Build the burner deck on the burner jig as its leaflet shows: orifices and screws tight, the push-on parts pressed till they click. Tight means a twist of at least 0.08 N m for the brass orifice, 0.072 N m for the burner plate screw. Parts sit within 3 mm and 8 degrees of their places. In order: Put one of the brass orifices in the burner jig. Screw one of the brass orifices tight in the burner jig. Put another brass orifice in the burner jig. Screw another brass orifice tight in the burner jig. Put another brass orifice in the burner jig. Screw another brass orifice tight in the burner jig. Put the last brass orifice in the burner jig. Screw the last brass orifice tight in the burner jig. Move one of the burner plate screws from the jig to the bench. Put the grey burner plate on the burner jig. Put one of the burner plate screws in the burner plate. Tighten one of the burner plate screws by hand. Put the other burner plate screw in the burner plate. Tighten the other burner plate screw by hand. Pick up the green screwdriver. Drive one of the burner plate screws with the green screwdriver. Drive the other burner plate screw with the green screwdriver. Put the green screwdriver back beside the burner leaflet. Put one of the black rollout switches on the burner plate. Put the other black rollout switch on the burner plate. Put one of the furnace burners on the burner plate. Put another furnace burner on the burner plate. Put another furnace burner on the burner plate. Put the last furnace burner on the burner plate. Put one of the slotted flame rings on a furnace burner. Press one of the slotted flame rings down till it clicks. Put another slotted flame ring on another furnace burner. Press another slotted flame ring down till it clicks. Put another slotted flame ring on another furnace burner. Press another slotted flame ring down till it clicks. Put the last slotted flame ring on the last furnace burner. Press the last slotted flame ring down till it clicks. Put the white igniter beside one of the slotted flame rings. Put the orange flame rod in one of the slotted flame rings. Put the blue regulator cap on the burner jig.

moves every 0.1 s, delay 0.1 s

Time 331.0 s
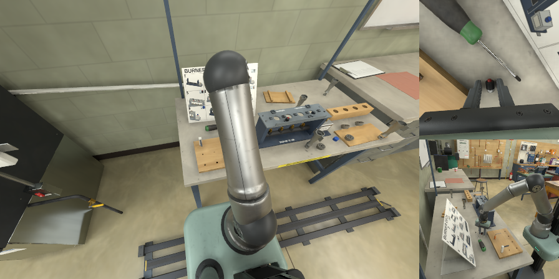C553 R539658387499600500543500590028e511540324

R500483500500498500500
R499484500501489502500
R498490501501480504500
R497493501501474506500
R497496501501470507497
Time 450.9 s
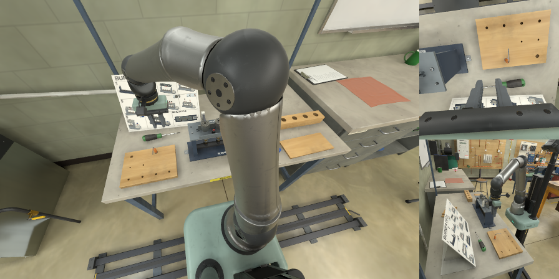C553 R448611350500600499402500481023e512524293

R472546491
R479544494
R488534496
R495522498
R499510500
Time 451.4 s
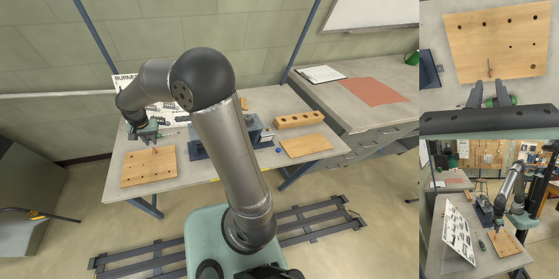C553 R434635345500600499402500481023e499531301

hold
hold
R500506500
R500514500499500499500
R501521501497499499500
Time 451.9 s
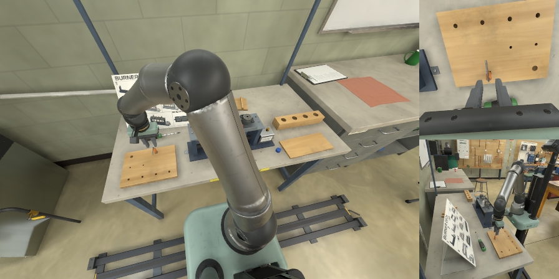C553 R434639345500600499402500481023e498532303

R501525501497499500500
R501521501498499500500
R500513500
R500506500
hold
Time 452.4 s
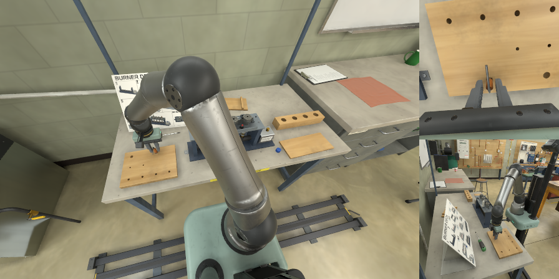C553 R434649345501600495402500479023e494537308

hold
R499500500500500500477
hold
R500500500
hold
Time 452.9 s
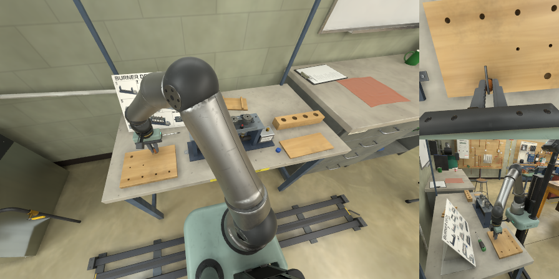C553 R434650345501600495402500479012e494537308

hold
hold
R500491500
R500481500
R502468500
R505457501
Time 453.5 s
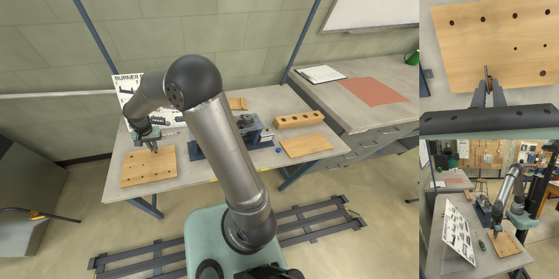C553 R434644345501600495402500479012e495535307

R512449503
R518447505
R526450507500500500500
R533454508
R540459510
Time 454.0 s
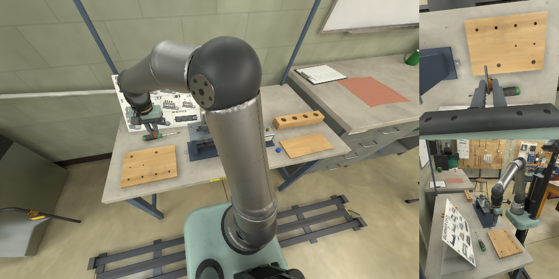C553 R444616348500600496402499479012e507526297

R544465512501500499500
R547470513
R550474513
R553479514500500500500
R554483514501500500500
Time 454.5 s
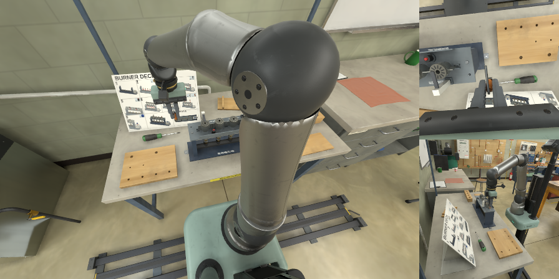C553 R470598355500600497402500479012e521520287

R554487514
R555490515
R555493515501500500500
R556496515
R556499515
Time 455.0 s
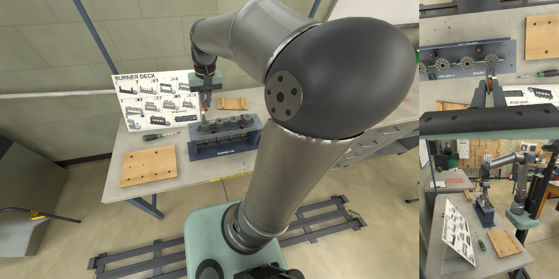C553 R501592363500600498402499479012e529518280

R556503515501500499500
R556508514
R554513514501500500500
R549520514
R542525511
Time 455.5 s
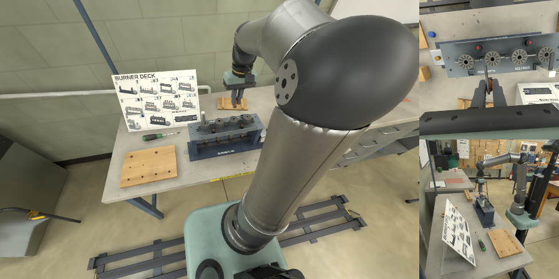C553 R532597372499600500402499479012e532519283

R526524507
R512519503
R503510500
hold
hold
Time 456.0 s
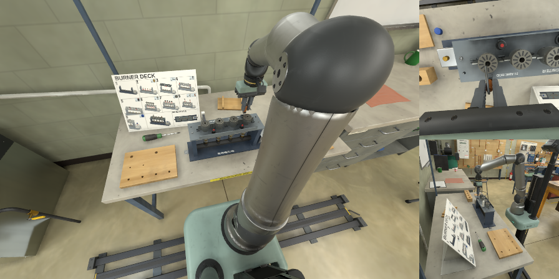C553 R542607374500600500402500479012e534520289

hold
R500505502501499500500
R499511503
R499512502
R500510501
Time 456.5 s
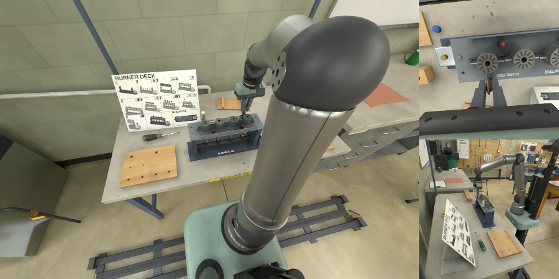C553 R541610375500600501402500478012e534520290

R500508500
R500507500
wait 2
R500506500
R500504500
R499502500
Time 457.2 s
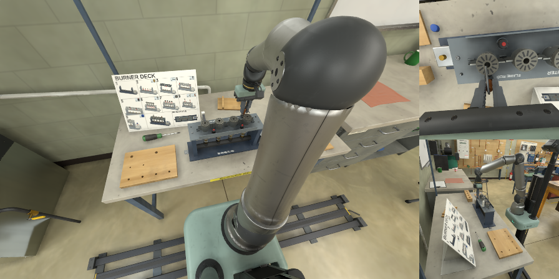C553 R541611375500600501402500478012e534520291

R499500500
R499501500
R500503500
R500505500
R500507500
hold
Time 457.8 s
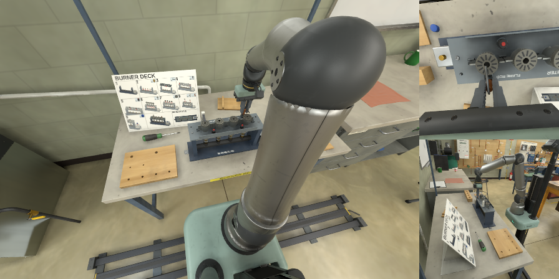C553 R541611375500600501402500478012e534520291

hold
R500506500
R499504500
R499502501
R499500501
R499501501
R500503500
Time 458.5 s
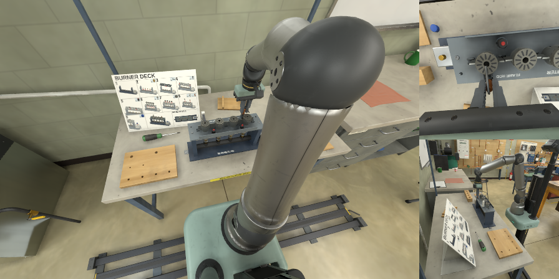C553 R541611375500600501402500478012e534520291

R500505500
R500507500
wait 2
R500506500
R500504500
R500502500
R499500500
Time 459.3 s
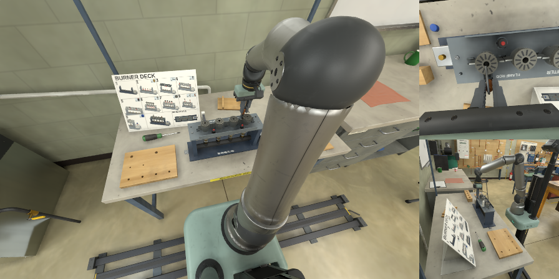C553 R541611376500600501402500478012e534520291

R499501500
R500503500
R500505500
R500507500
hold
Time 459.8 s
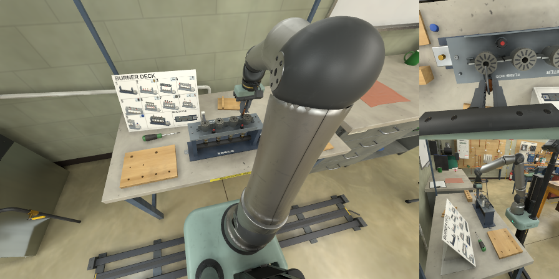C553 R541611376500600501402500478012e533520291

hold
R500502500
R500495500
R500489500
R500487500
R500492500
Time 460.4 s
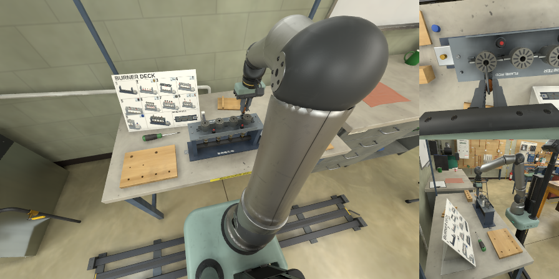C553 R541608376500600501402500478012e534520290

hold
hold
hold
R501502500498500500500
R502505499497500499500
R502506498497500499500
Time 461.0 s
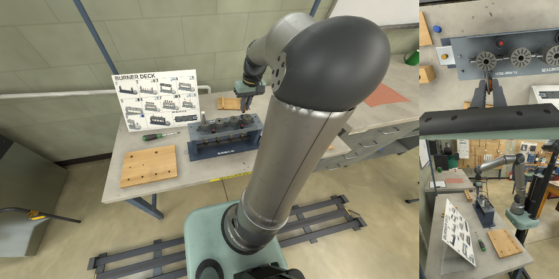C553 R541607376500600500402500478012e534520290

R501506498497500500500
R501504499
hold
hold
hold
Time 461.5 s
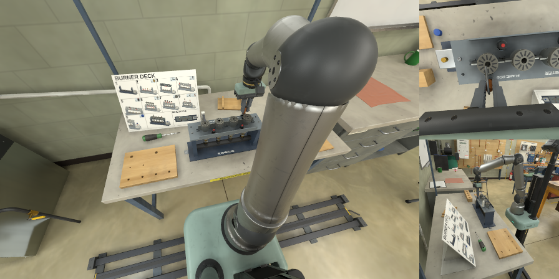C553 R542609375500600496402499478012e533521292

R500504500
R500508500
R500509501
R500507500
hold
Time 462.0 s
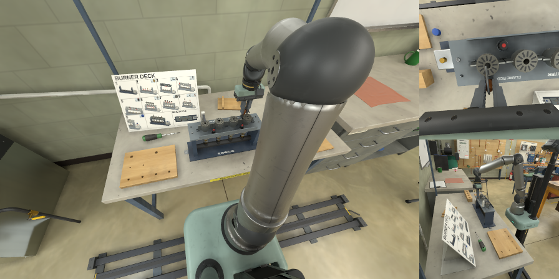C553 R542612375501600496402500478012e533521293

hold
hold
R500503500
R500506500
R500508500
R500511501
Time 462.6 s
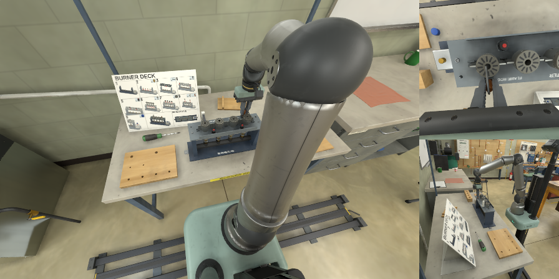C553 R542613375501600496402500478012e533521294

hold
hold
hold
R500507501
R500504501
R500501501
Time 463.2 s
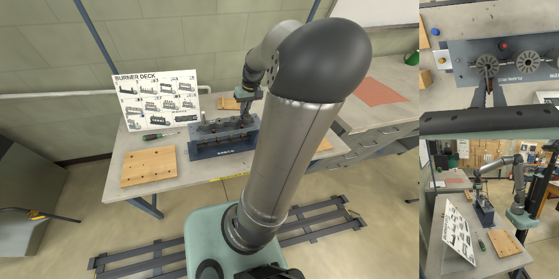C553 R542613375501600496402500478012e533521294

R500498501
hold
R500497501
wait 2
R500497501500500500510
hold
R500498500
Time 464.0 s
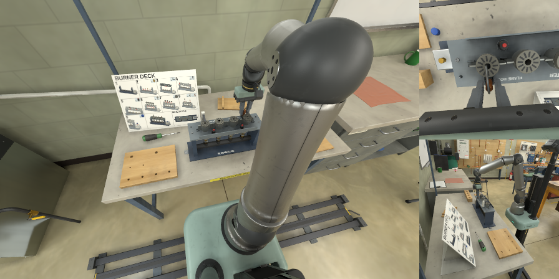C553 R542613375501600496402500478022e533521293

hold
hold
hold
R500492500
R500482500
R501468499
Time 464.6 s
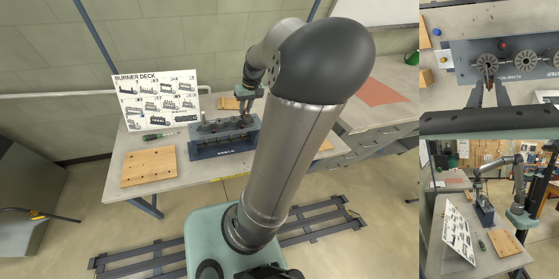C553 R542610375501600496402500478022e533521293

R505460498500499500500
R521470490500494500500
R538489482501489500514
R546509478501486500500
R545524479501486500500
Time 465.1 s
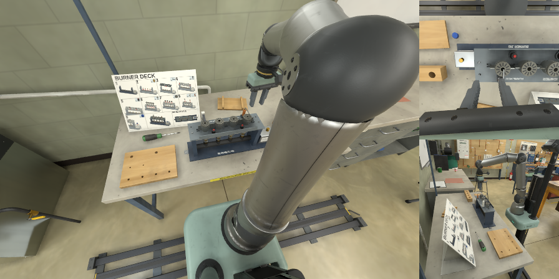C553 R553597369501600497406500467036e535519285

R543532480501487500500
R541535480501488500500
R539539482501488500500
R537541483500489500500
R534543484500490500500
